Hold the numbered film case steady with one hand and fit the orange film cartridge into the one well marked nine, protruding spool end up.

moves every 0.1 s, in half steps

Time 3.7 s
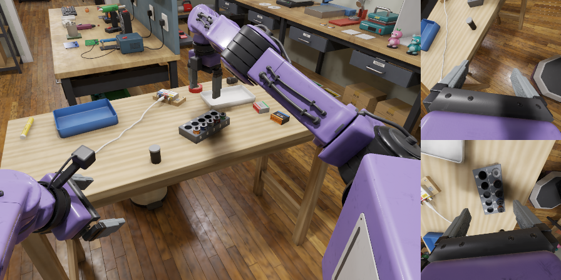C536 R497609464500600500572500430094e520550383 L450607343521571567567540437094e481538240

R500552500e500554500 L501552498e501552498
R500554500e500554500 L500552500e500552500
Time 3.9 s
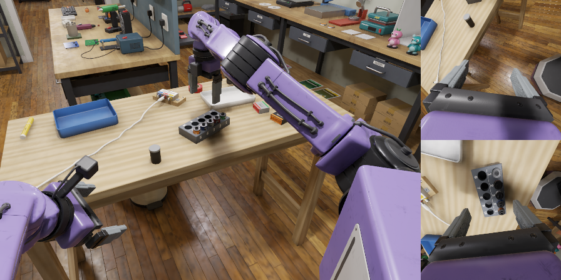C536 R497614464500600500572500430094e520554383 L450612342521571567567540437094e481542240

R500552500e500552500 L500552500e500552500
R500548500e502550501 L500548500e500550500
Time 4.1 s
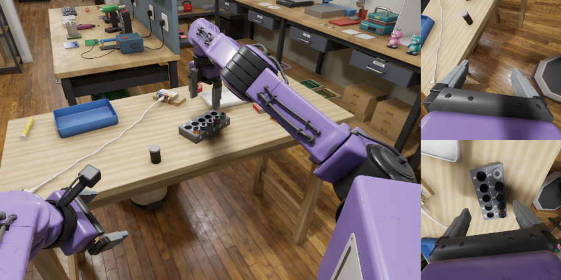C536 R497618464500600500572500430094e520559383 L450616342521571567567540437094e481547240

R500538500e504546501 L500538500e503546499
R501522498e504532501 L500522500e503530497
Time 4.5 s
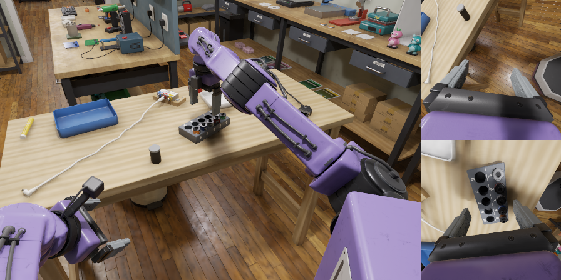C536 R497623464500600500571500430094e521565383 L450621343521571567567540437094e482553240

hold
hold
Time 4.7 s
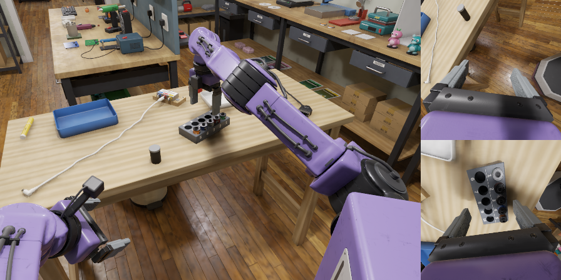C536 R497623464500600500571500430094e521565383 L450621343521571567567540437094e482553240

R501524498 L498506510506490496500
R501546498 L498508523512482490500
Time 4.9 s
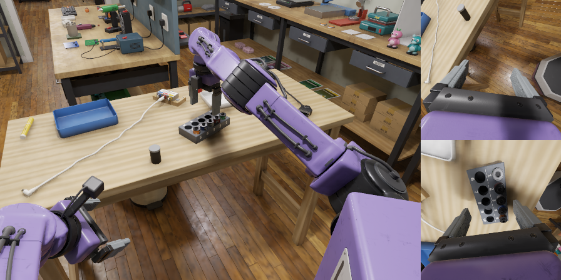C536 R497624464500600500572500430094e520565383 L450621343520571568568540438094e481553239

R501564496 L497512535517474483500
R501568498 L496514544521468478500
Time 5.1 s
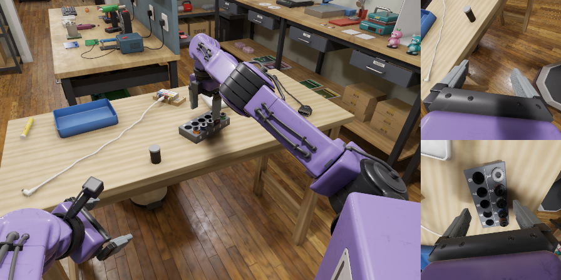C536 R497629464500600500572500430094e519567383 L450622346518566572574540445094e480554239

R500562500 L497514546524466477500
R500554500 L496514545526464478500
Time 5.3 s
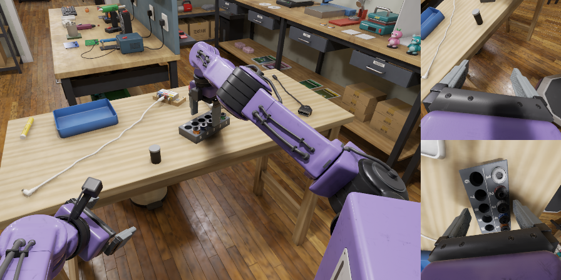C536 R497635464500600500572500430094e518569383 L449624350515560578581537455094e478557239

R500542500 L496512545525464480500
R501532498e490520498 L496514545523464479500
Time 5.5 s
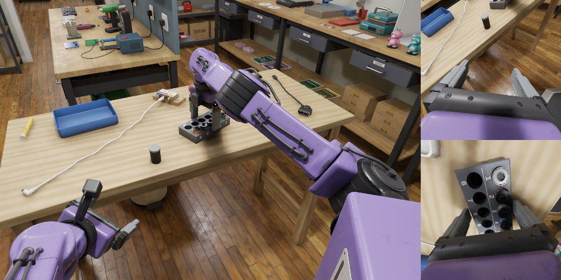C536 R497639464500600500572500430094e518571383 L449625354510554584588535467094e476561238

R501520498 L495512541522466481500
R500510500 L495512535520472482500
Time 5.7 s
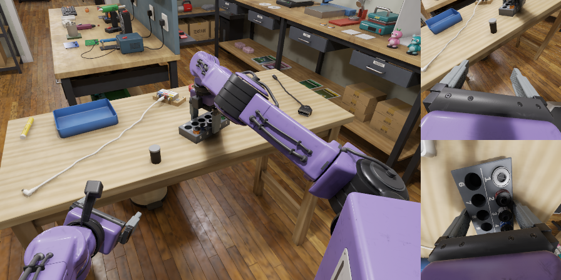C536 R497641463500600500572500430094e517572383 L449626358505548588593531478094e474565238

L496508522513482488500
L498504510507490494500
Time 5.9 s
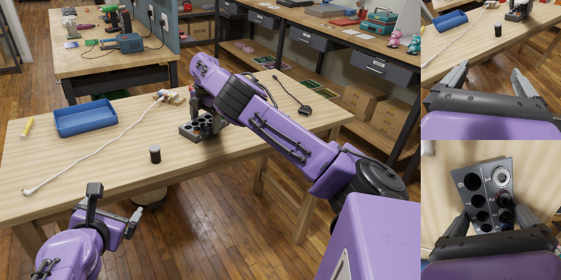C536 R497641464500600500572500430094e517572383 L448627360501543590595528486094e472569238

hold
R500500500500500500486
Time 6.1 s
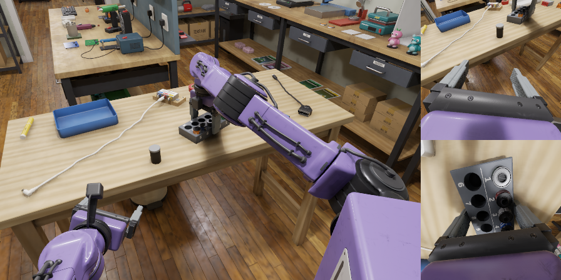C536 R497641464500600500572500430094e517572383 L448627360500543590596527488094e472570237

hold
hold
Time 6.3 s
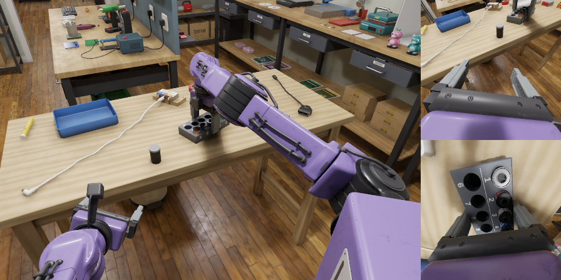C536 R497641464500600500572500430087e517573383 L448627360499543591595527488094e472570237

R501500498
hold
hold
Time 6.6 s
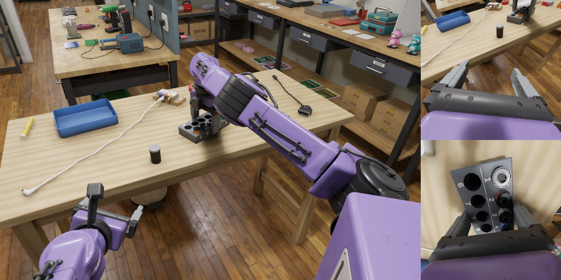C536 R497641463500600500572500430087e517572383 L448627360499543591595527488094e472570237

R500500500500500500490
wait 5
R500492500 L498502510506494496500
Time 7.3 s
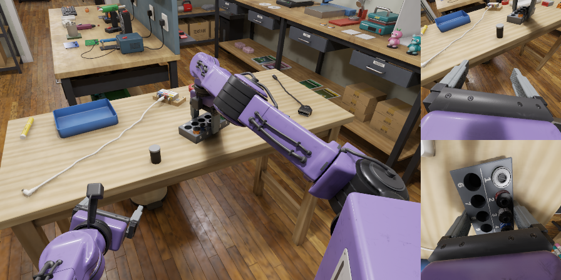C536 R497641463500600500572500430087e517572383 L448627360499542591595527488094e472570237

R500482500 L497504520510486491500
R496460494500496500500 L496510528516478487500
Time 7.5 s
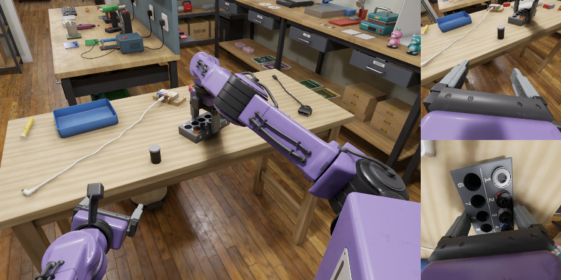C536 R497640464500600500572500430087e517571383 L448627363496540592597524493094e470575237

R488438487500492500500 L496510533519472484500
R472424468500484500500 L496512533520470482500
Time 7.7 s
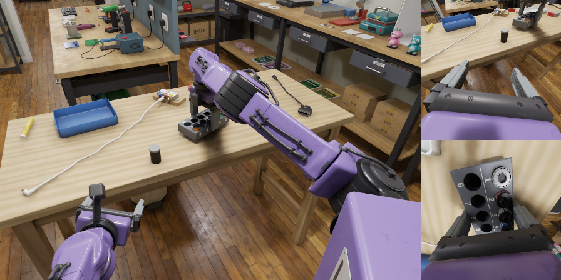C536 R496636463500600500573500431087e517570382 L448628365493536593598521500094e469580237

R453420450500476500500 L494510534522470481500
R433430429500464500500e475460443 L492512533522470481500
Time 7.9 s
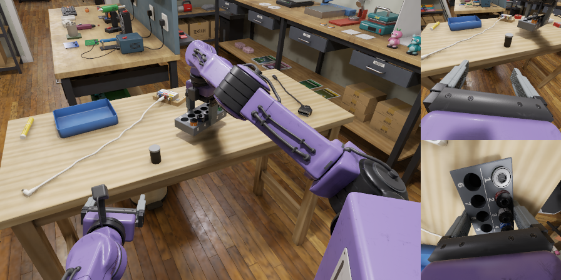C536 R493630460499600500577500436087e516565379 L448629368486531594598515509094e468589236

R418442417501456498500e469468435 L490512532522470481500
R409460408501452498500e465476429 L489510528519472484500
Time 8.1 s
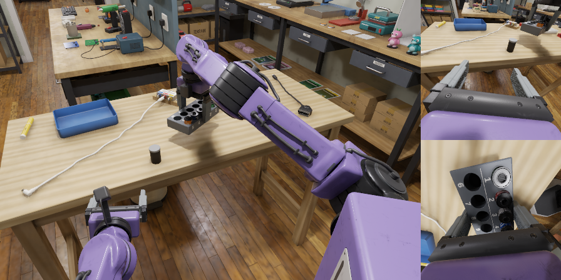C536 R486624453500600500584500446087e514562374 L447630371480526594598509518094e469601237

R405474402498452499500e469482430 L491508522516476487500
R404486399498450499500e470490433 L494506515510482491500
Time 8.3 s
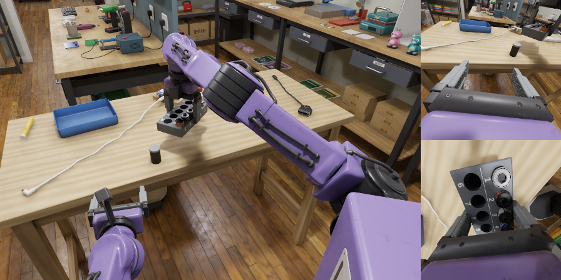C536 R478622445500600501591500459087e511561367 L446631373474523594597503526094e471609239

R404492399498450499500e472496438 L499504508507490494500
R402496398500450500500e475500441
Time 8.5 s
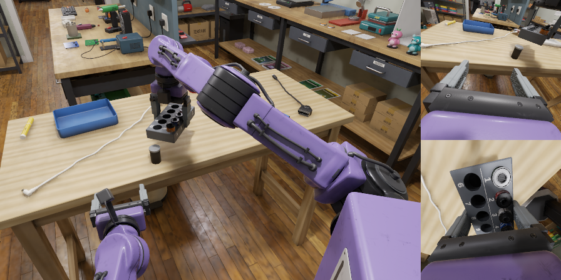C536 R470621436500600500596500473087e508560362 L446631374471522593595501530094e472613240

R402498398500452500500e478504447 L500500500503498499500
R402498398499452502500e479508454
